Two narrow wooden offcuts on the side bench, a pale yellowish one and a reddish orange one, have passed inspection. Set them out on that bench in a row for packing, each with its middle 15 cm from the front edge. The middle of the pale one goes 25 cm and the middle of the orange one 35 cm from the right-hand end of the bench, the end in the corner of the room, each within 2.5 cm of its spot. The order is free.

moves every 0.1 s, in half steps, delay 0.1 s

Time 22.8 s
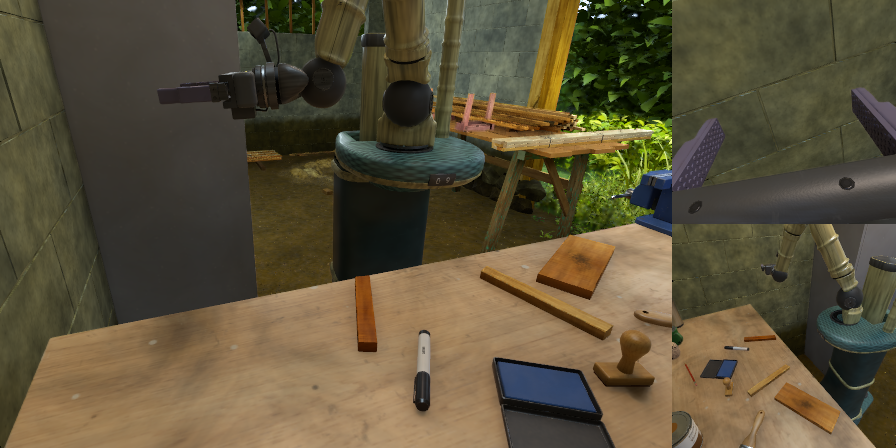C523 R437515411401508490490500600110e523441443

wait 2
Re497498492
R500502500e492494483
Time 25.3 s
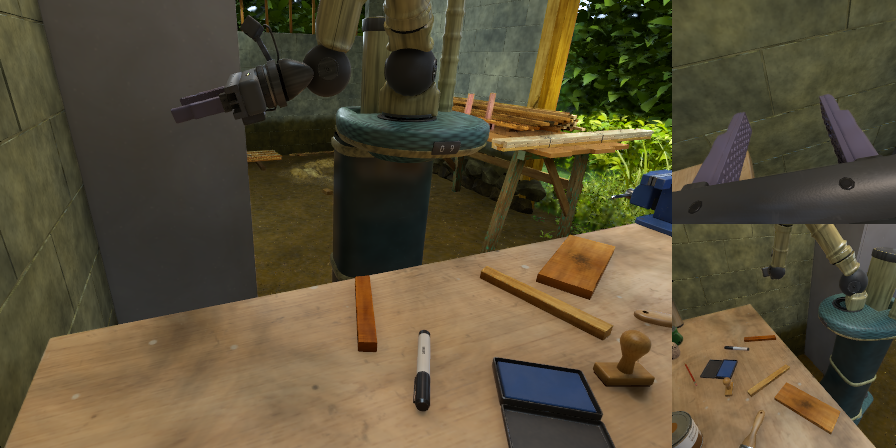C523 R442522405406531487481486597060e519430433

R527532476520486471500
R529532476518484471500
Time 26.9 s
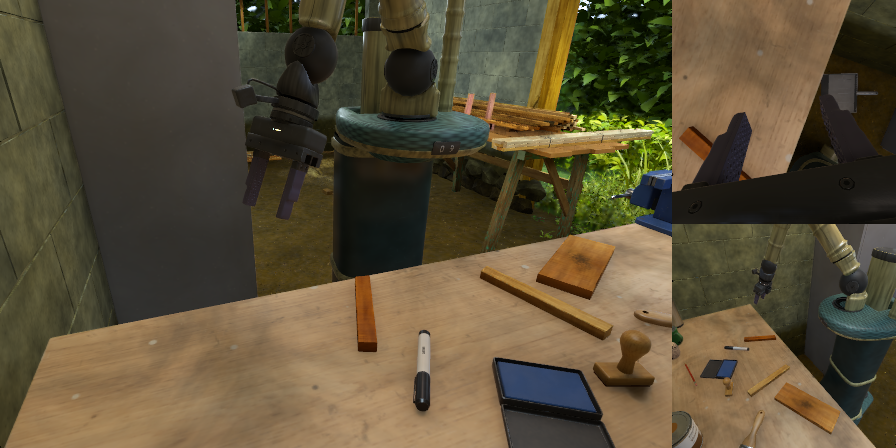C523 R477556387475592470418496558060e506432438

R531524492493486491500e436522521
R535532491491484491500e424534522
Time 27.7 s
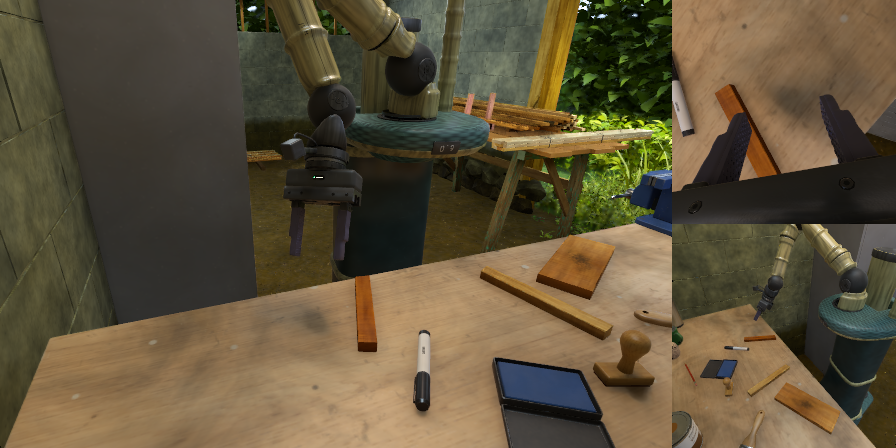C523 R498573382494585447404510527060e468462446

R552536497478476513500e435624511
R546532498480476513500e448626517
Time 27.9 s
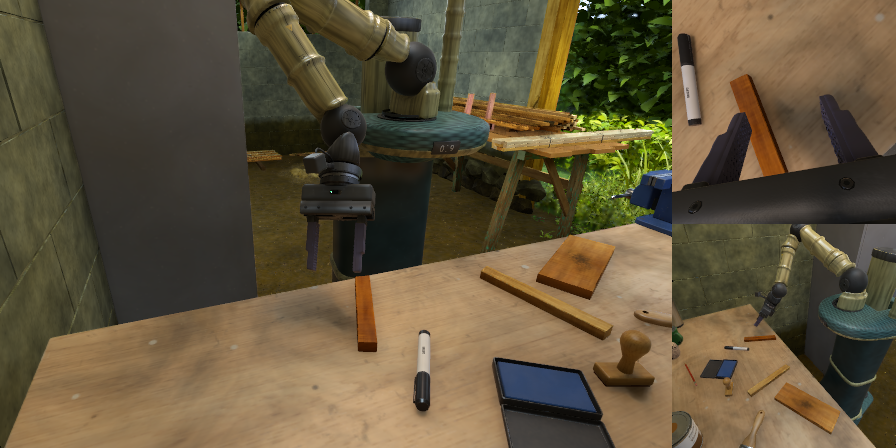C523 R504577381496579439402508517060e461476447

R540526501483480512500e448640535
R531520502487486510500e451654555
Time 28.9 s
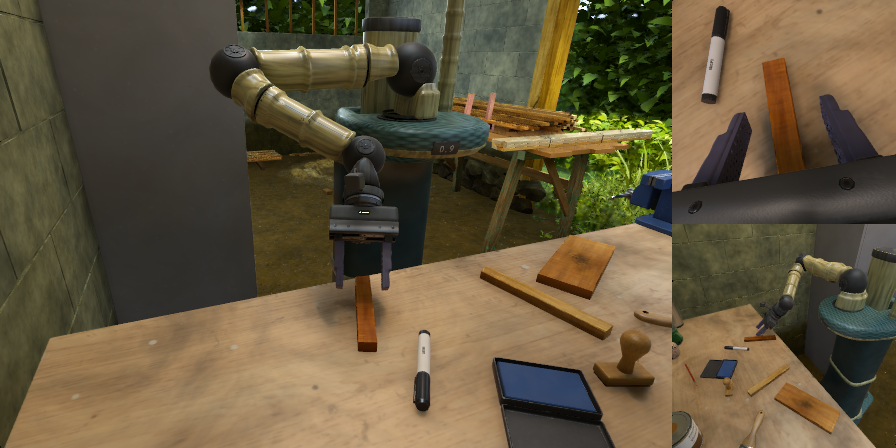C523 R512582381498571429400500502060e451508457

hold
hold
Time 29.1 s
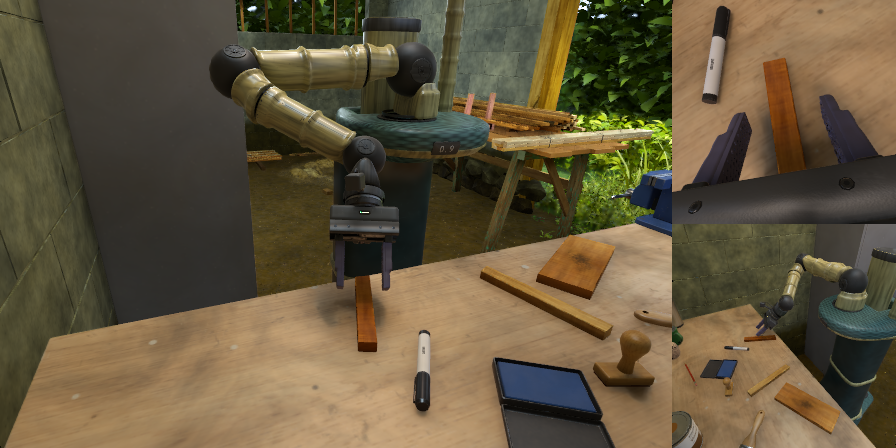C523 R513582381498571429400500502060e452508456

hold
hold
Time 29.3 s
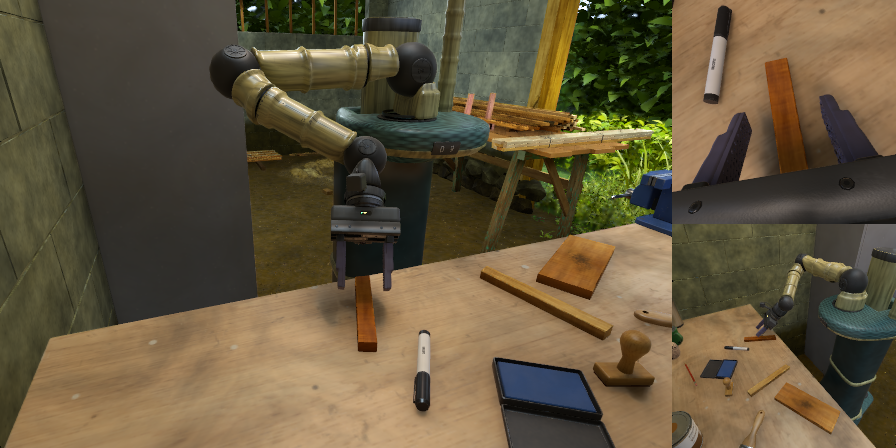C523 R513582381498571429400500502060e452508456

R501512492e500520500
R502526484e502548502
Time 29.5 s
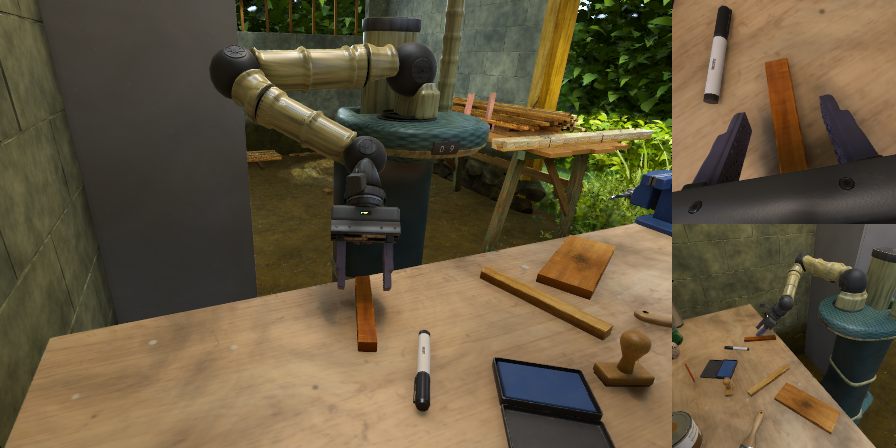C523 R513583380498571429400500502060e452509456

R503540477e503574508
R503544475e506588515
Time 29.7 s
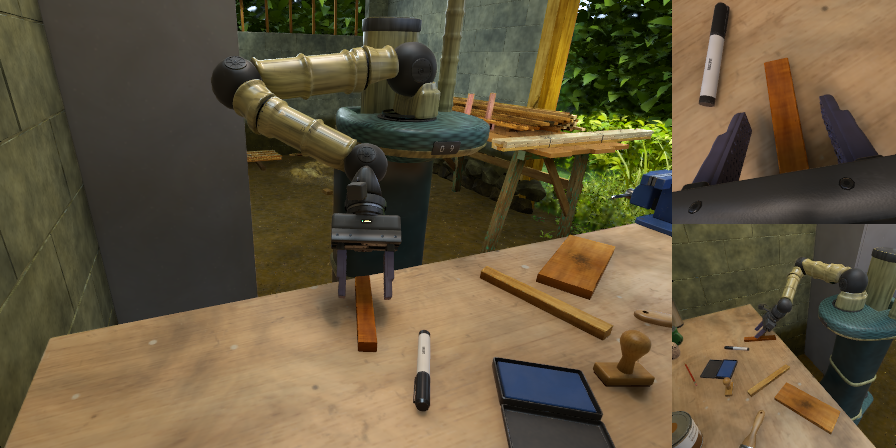C523 R513587378498571429400500502060e452517457

R504536483e508578517
R503524492e506554515
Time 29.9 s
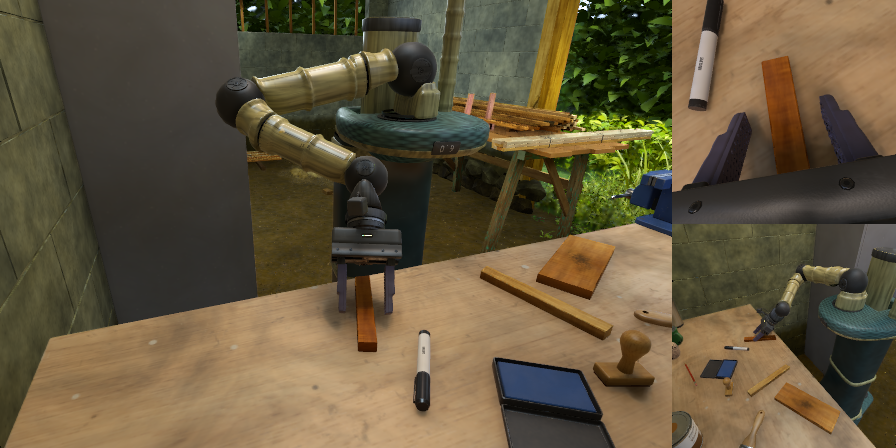C523 R514592375498571429400500503060e453526459

R501512496e503530510
hold
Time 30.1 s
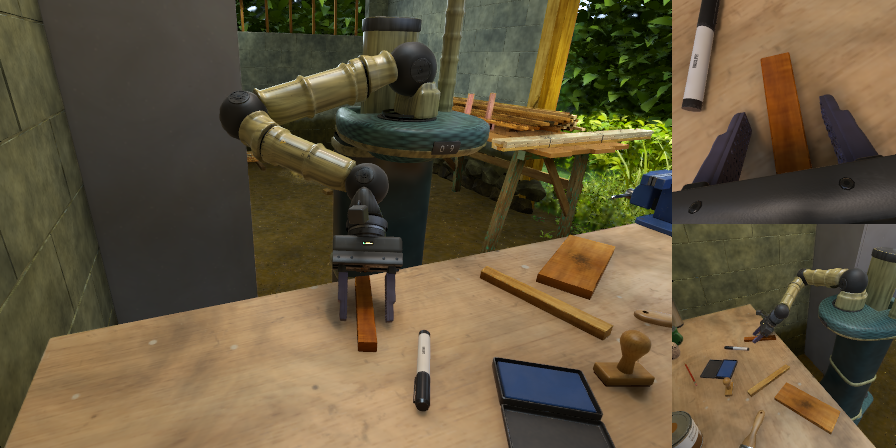C523 R514593375498571429400500502060e454530460

hold
hold
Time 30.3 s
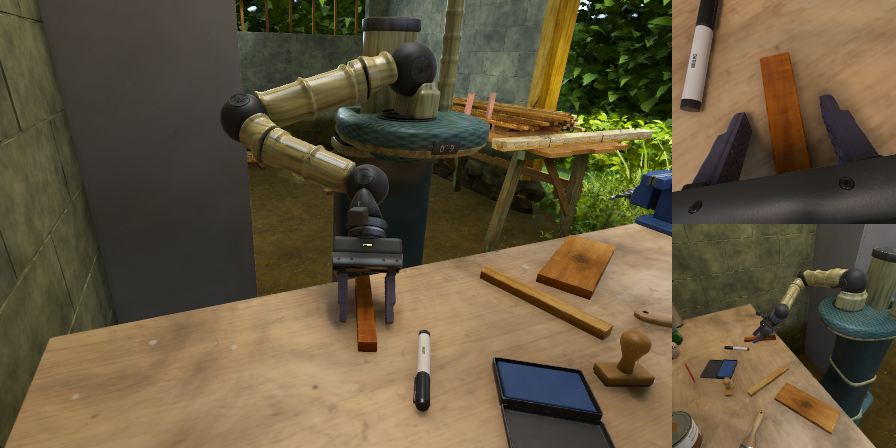C523 R514593375498571429400500503060e454530460

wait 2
R498498502
R496498503
hold
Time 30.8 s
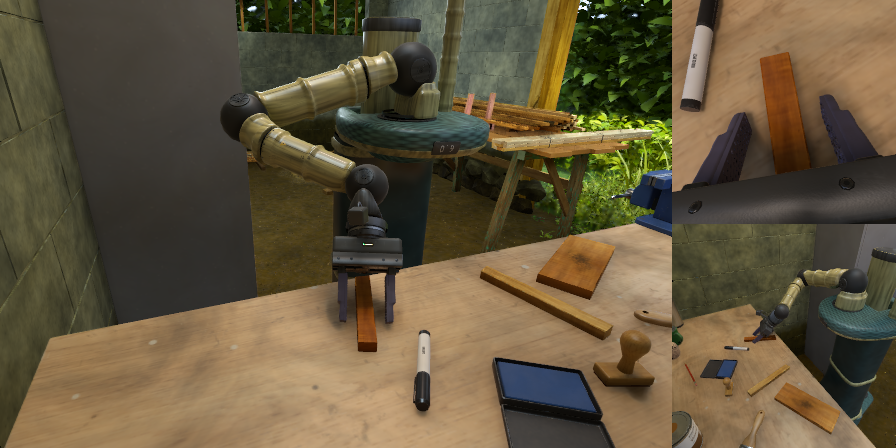C523 R513593375498571429400500503060e453530460

hold
hold
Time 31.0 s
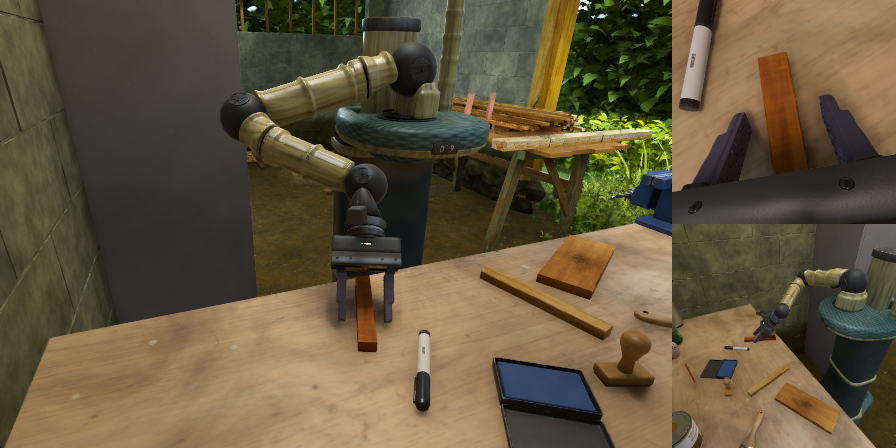C523 R513593375498571429400500503060e453529460

R500500500500498500460
R500500500500498500460
R500500500500500500460
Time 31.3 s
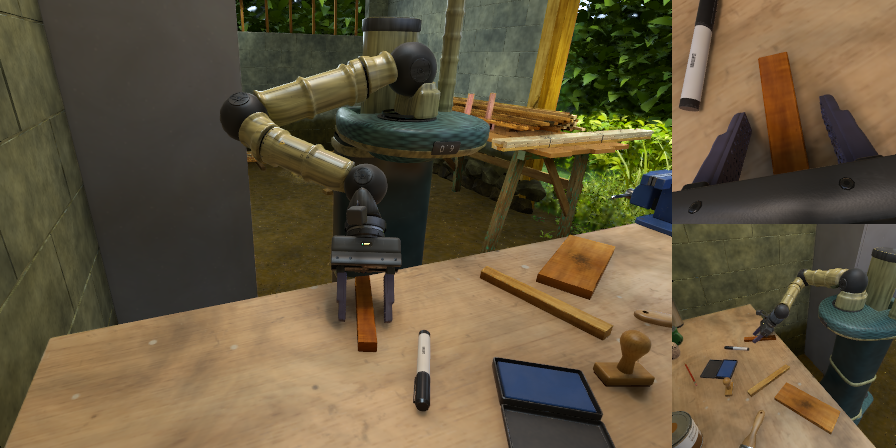C523 R513593375499571429400500502046e453529460

R500500500500500500465
hold
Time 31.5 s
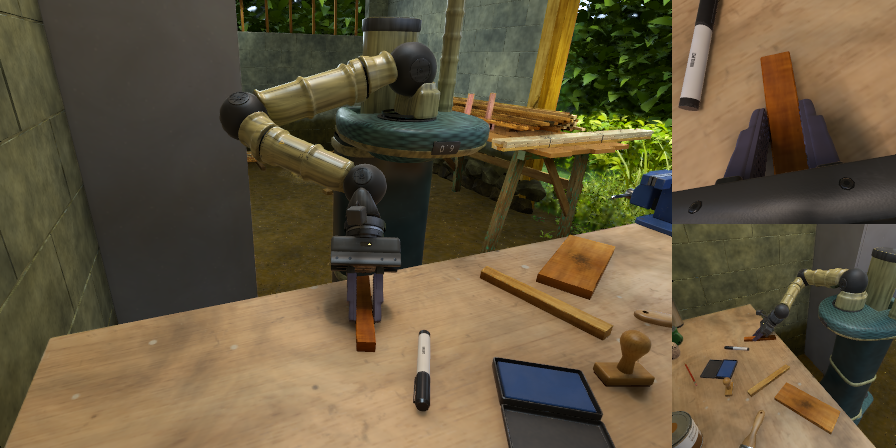C523 R513593375498571429400500502026e453529460

hold
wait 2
R496480497500498500500
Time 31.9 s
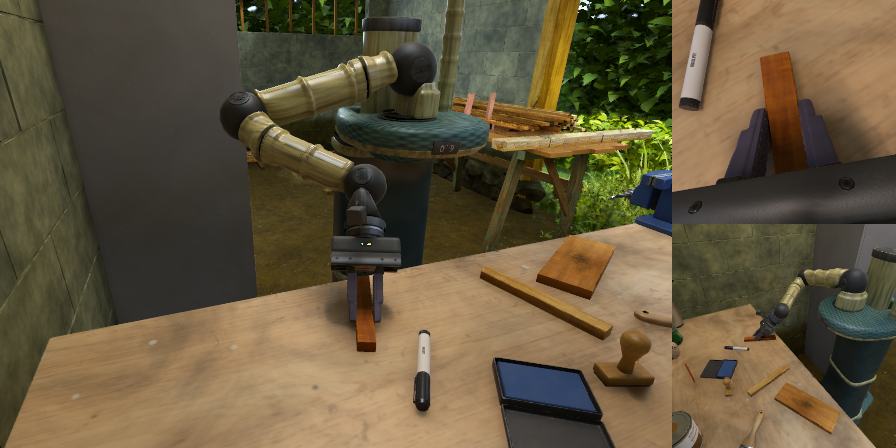C523 R513593375499571429400500502026e453529460

R490460489500494500500
R481448478500486500500e488430500
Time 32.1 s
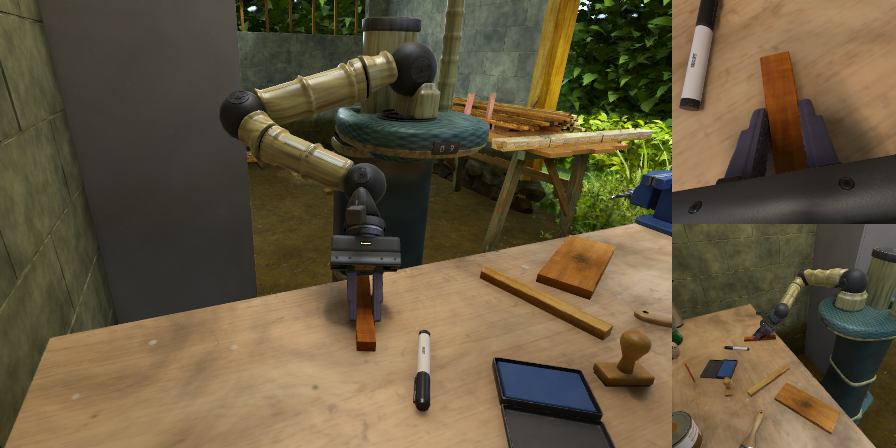C523 R512590374499571429400500501026e452524460

R471446468500480500500e486414504
R462460461500474500500e490412503
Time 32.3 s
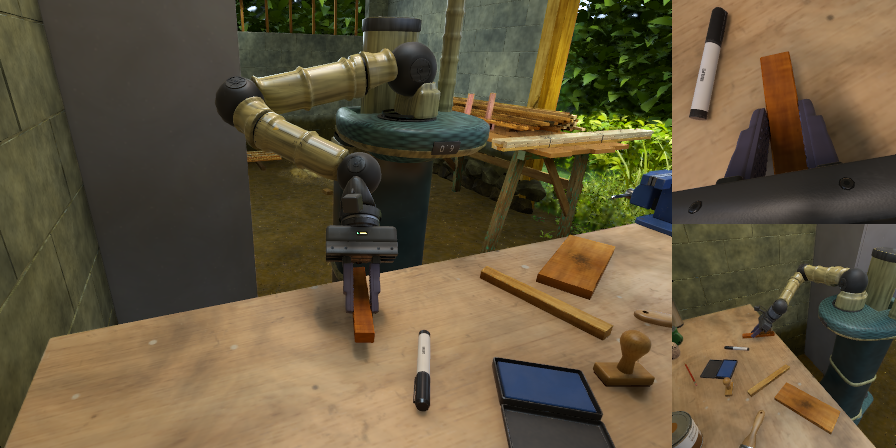C523 R510585372504571429400500494026e451515460

R458480455500470500500
R453504452500470498500
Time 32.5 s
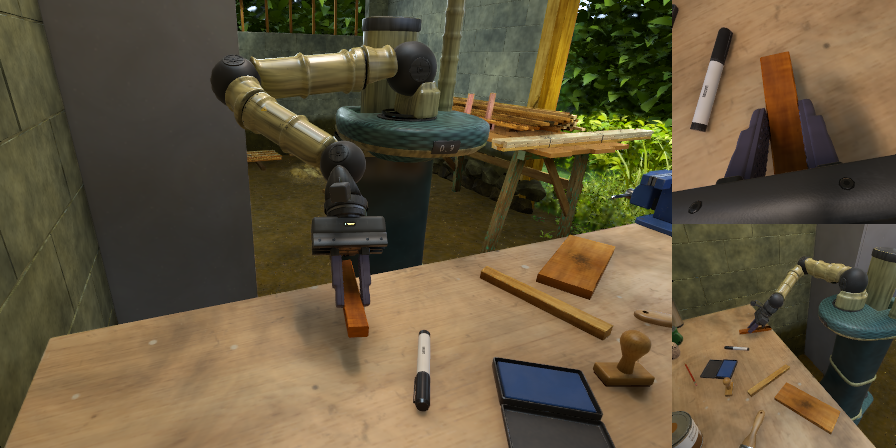C523 R506581367511571430401499484026e450506460

R453518452500472498500
R460520459500478500500
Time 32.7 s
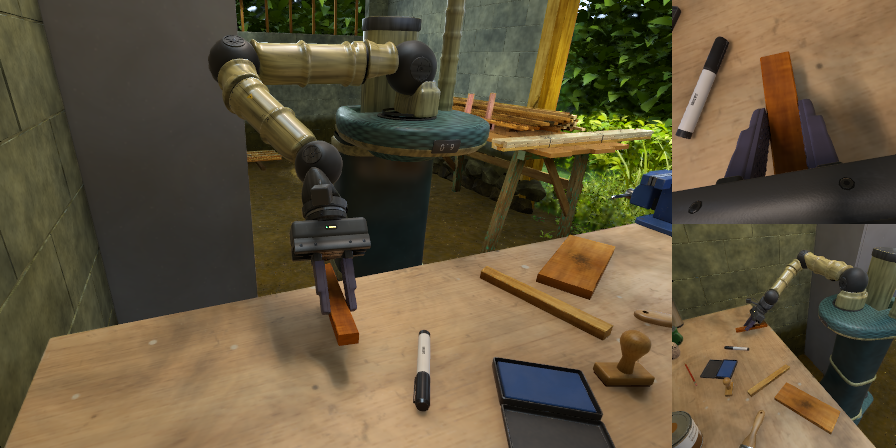C523 R501583362519571432404500473026e452499456

R472518469500484500500
R486510486
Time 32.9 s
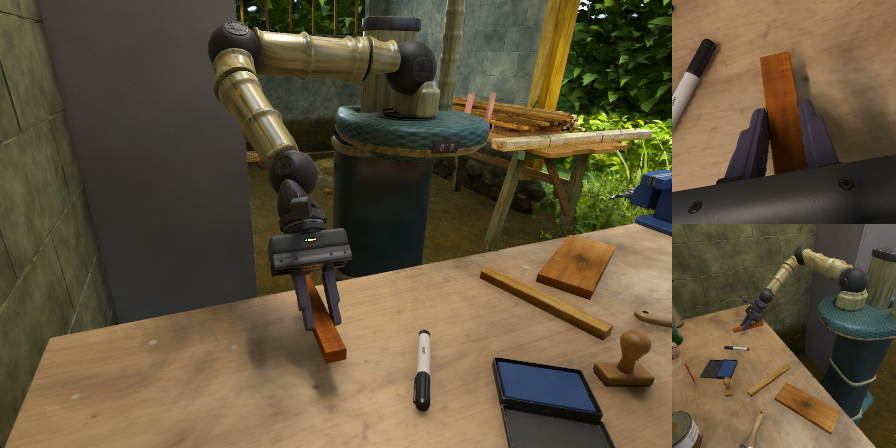C523 R497585357525571434406500465026e454496451

R496502497
hold
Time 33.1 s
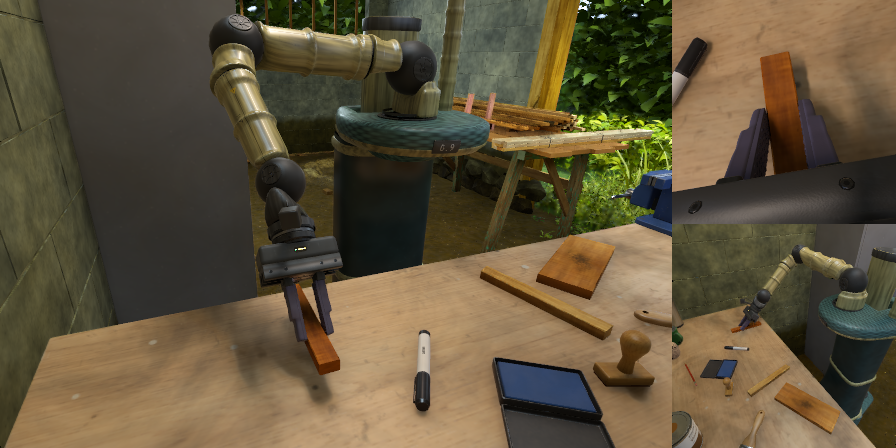C523 R495586356526571434407500463026e454495450

hold
R500510502
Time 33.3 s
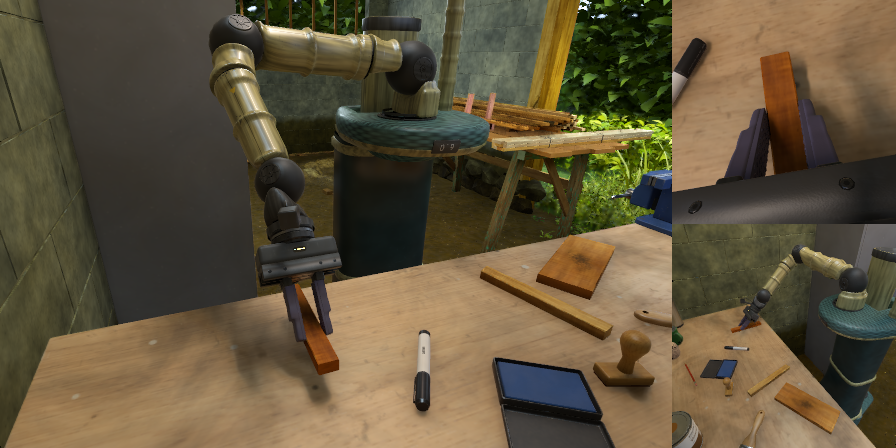C523 R495586356526571434407500464026e454495450

R500522502
R500530500
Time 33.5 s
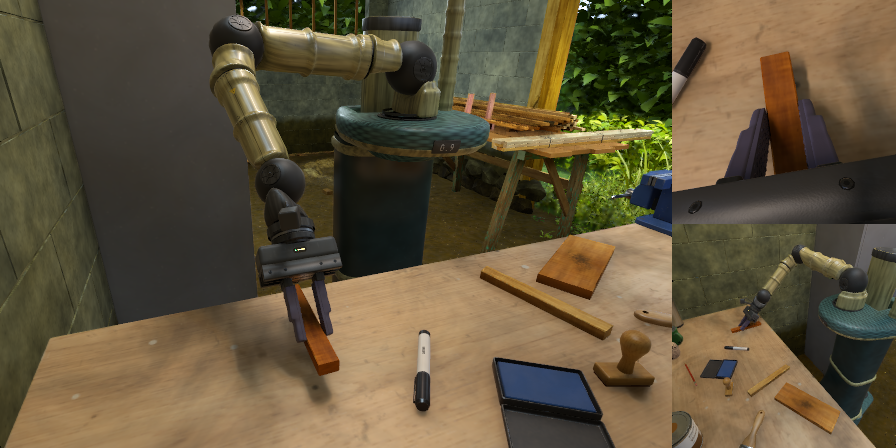C523 R495587356526571434407500464026e454498451

R500532500
R500524500
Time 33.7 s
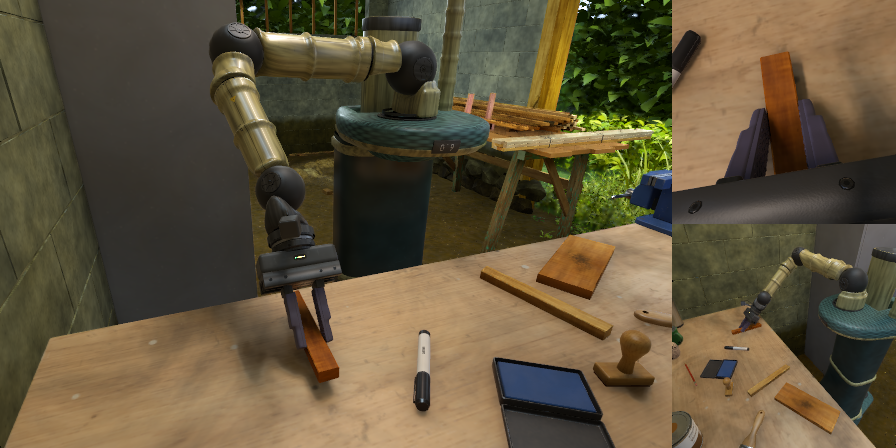C523 R495591356526571434407500464026e454501450

R500514502
hold
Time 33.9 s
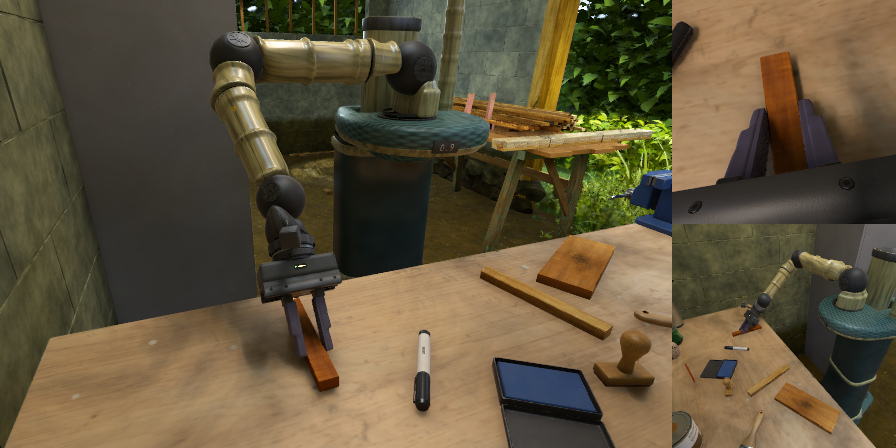C523 R495593356526571434407500464026e454503450

R500502500
R500502500500500500500
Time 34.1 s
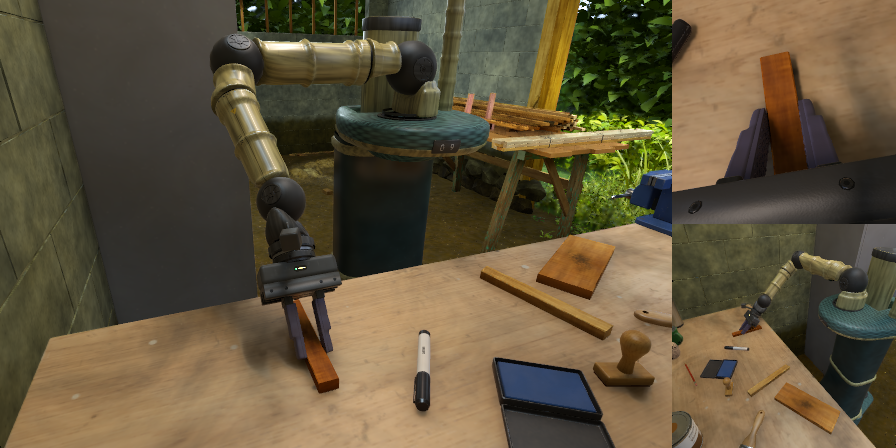C523 R495593356526570434407500464026e454503451

hold
R500500500
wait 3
R500500500500500500534
hold
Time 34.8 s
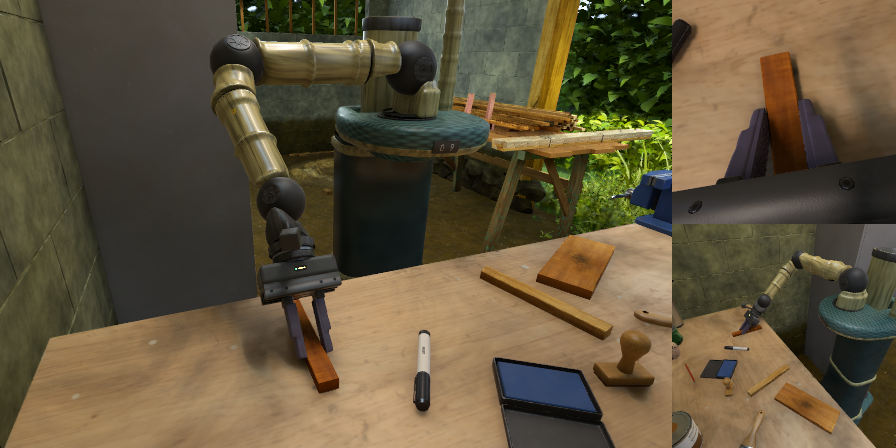C523 R495593356526570434407500464026e454503451

hold
hold
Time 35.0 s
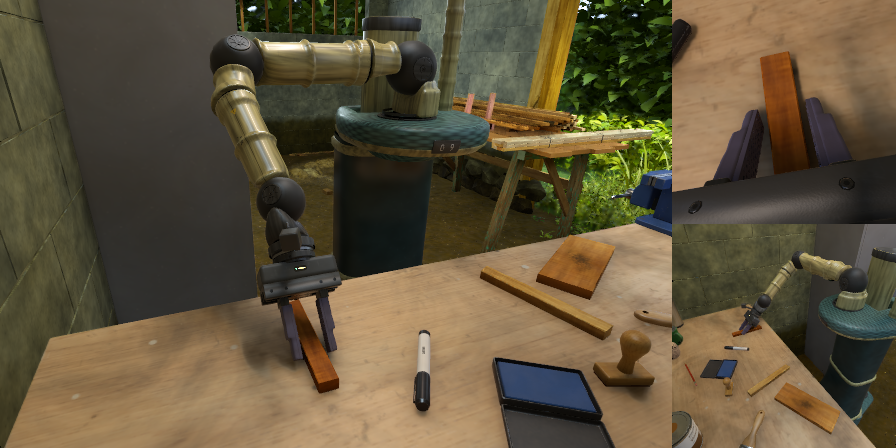C523 R495593356526570434407500464059e454504451

hold
hold
R501480504
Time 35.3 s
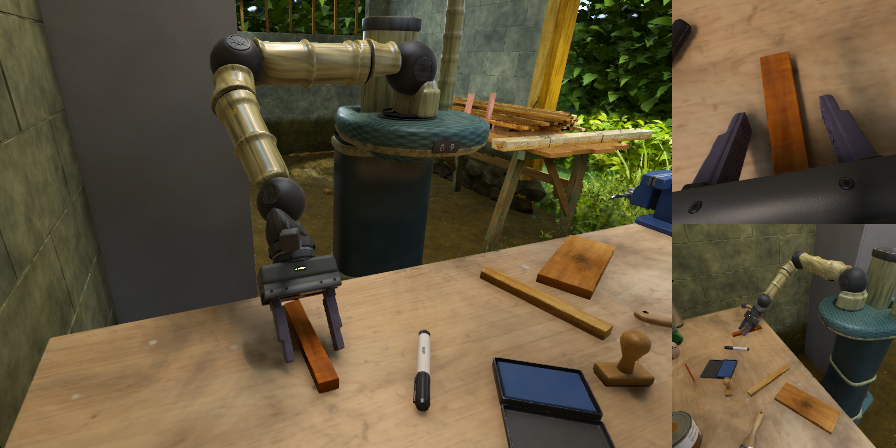C523 R495593356526570434407500464060e454503451

R505458509
R521442519500498500500
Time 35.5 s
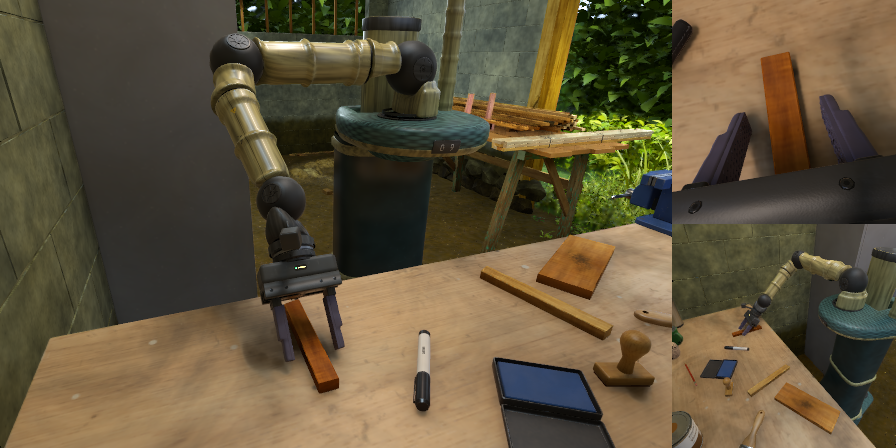C523 R496591357526570434407500464060e454499452

R540440525500496502500
R564454528502494502500
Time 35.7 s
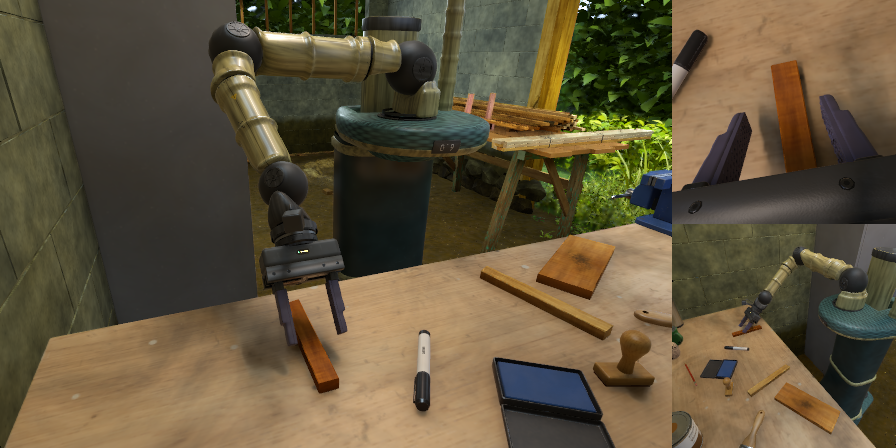C523 R498584359526570434407500463060e453494453

R583474531502494500500
R593492532502494500500
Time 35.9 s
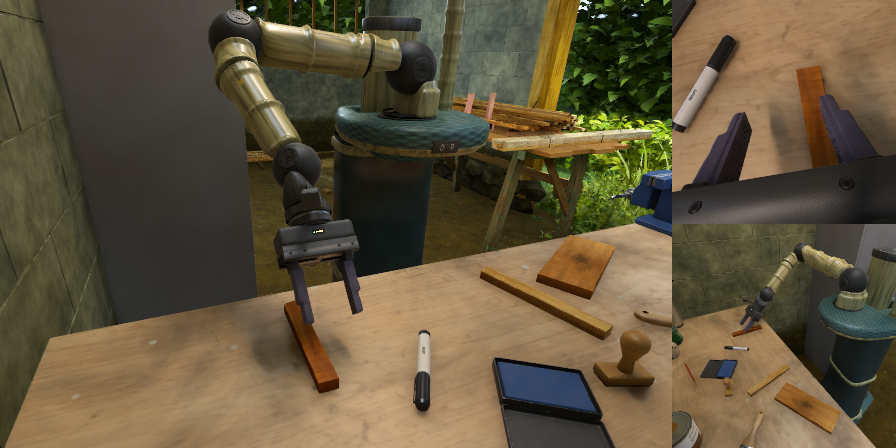C523 R506580362527571435408499461060e454494453

R597500531502492500500
R599502531502492500500
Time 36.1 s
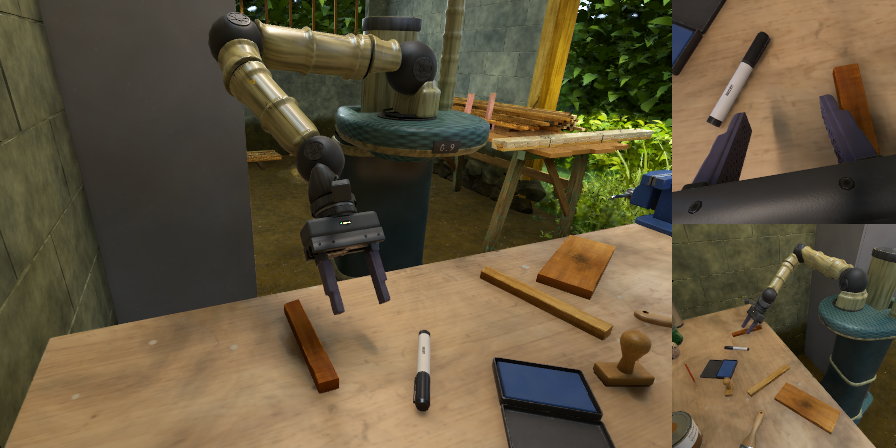C523 R517579366529572436409500459060e454497451

R599502531502492502500e514542466
R599502531502492502500
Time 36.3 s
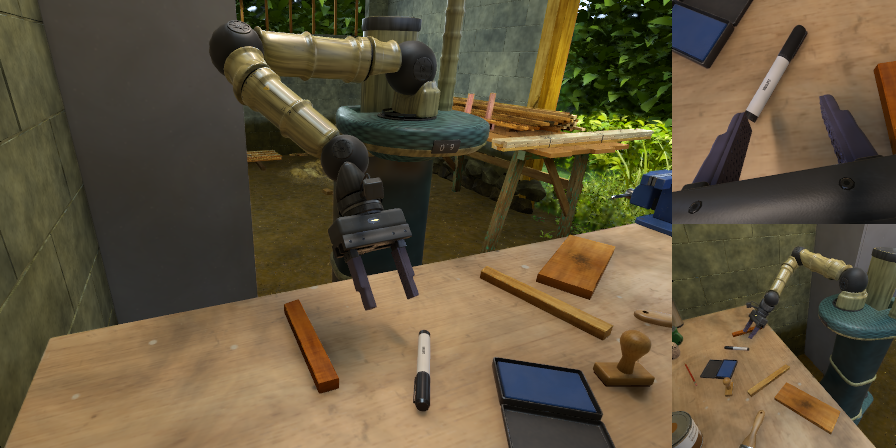C523 R528579369530572438410500456060e456502447

R599502533502492500500
R599502531502492500500
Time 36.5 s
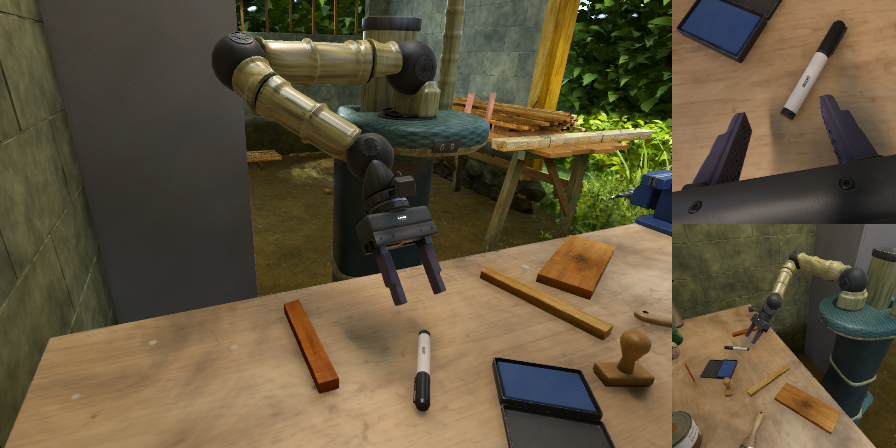C523 R538579373532573439412500453060e458506442

R597502531502492502500e540538440
R597502531502492502500e546538437
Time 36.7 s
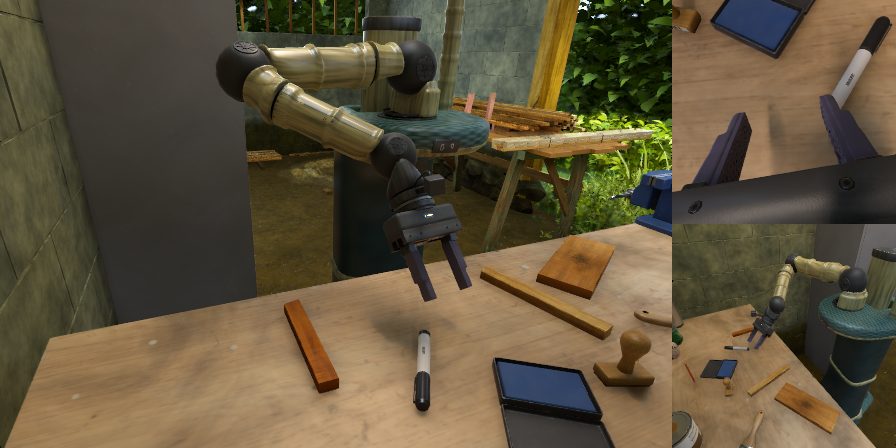C523 R549580376533573441413500451060e463510435

R597502531500492500500e554534434
R597502531500492500500e562534433
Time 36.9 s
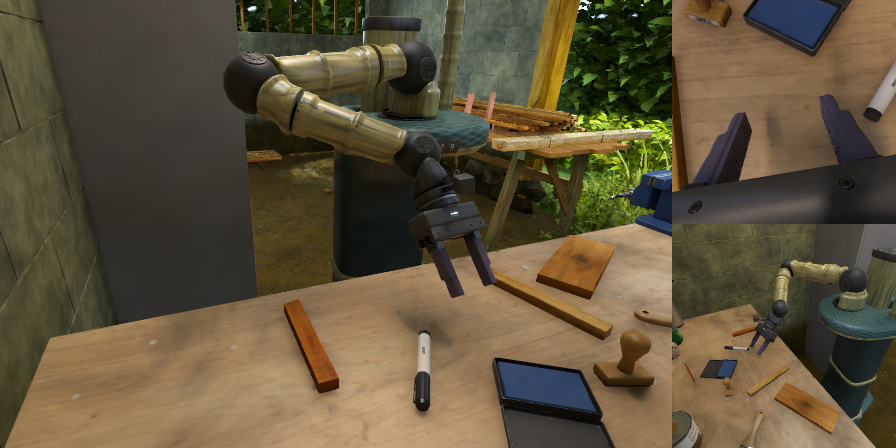C523 R560580380535574442414500448060e469514428

R599502533502492502500e570538432
R597506531502494502500e578544435
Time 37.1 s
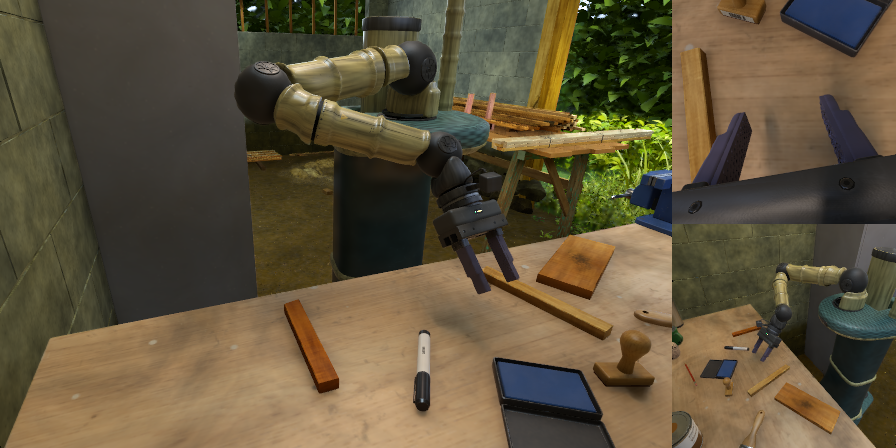C523 R571580383536574443416500446060e476518420

R593510532502496500500e583542440
R576508526500496500500e573534454
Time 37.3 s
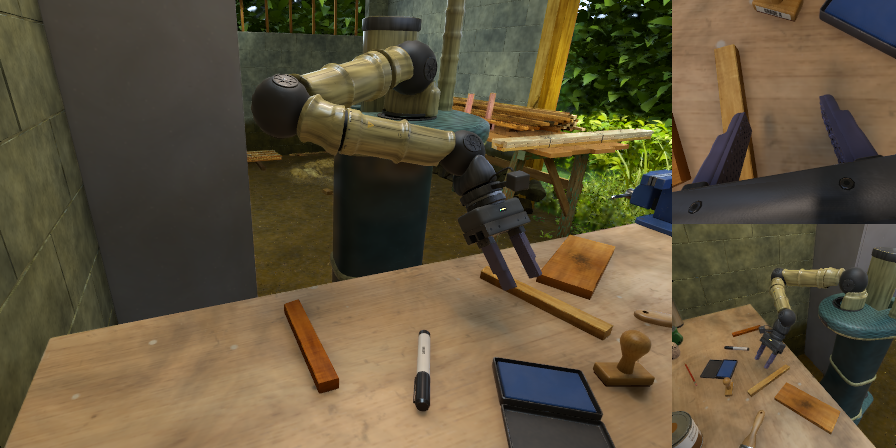C523 R581581386537575445417500444060e485523414

R555506517
R527504508
